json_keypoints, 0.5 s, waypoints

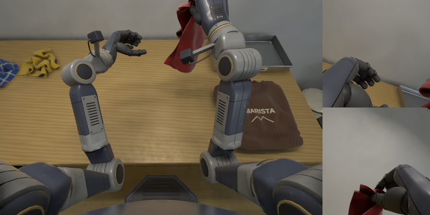R 571 -88 1226, 83 23 -50, 49 13 86, 0, tips 14 53 123, 15 67 125, 6 46 64, -10 43 56, -22 42 51. L 562 74 1111, 36 -85 -40, -93 -33 -13, 45, tips 15 -17 124, 21 -77 125, 4 -77 125, -12 -78 121, -27 -79 109. Base. Head 0 60. Camera 100 0 1483, 50 0 -87, 0 -100 0
{"right": {"points": [471.7, -115.5, 1286.5, 566.6, -88.9, 1217.3, 576.3, -86.4, 1234.5], "thumb": [14.3, 52.7, 122.6], "index": [15.4, 66.7, 124.8], "middle": [6.2, 46.0, 63.7], "ring": [-10.0, 43.2, 56.0], "little": [-21.9, 41.6, 51.0]}, "left": {"points": [519.5, 175.2, 1158.9, 531.9, 62.8, 1107.2, 592.4, 84.3, 1115.6], "thumb": [15.1, -17.0, 124.3], "index": [20.9, -76.6, 125.2], "middle": [4.1, -76.8, 125.2], "ring": [-12.1, -77.6, 121.5], "little": [-27.5, -79.1, 109.1]}, "base": [0.0, 0.0, 0.000], "head": [0.000, 1.050]}

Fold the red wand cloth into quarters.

{"right": {"points": [471.6, -115.6, 1286.5, 566.6, -89.1, 1217.3, 576.3, -86.5, 1234.6], "thumb": [20.5, 84.5, 103.3], "index": [21.8, 30.7, 107.7], "middle": [6.3, 45.4, 62.7], "ring": [-10.3, 42.8, 55.5], "little": [-21.5, 41.5, 51.0]}, "left": {"points": [531.8, 149.8, 1161.2, 546.7, 38.7, 1111.4, 594.5, 51.2, 1123.9], "thumb": [15.2, -22.4, 124.4], "index": [20.9, -71.2, 125.2], "middle": [4.1, -71.8, 125.1], "ring": [-12.1, -71.6, 121.5], "little": [-27.5, -74.1, 109.0]}, "base": [0.0, -0.2, 0.000], "head": [-0.001, 1.051]}
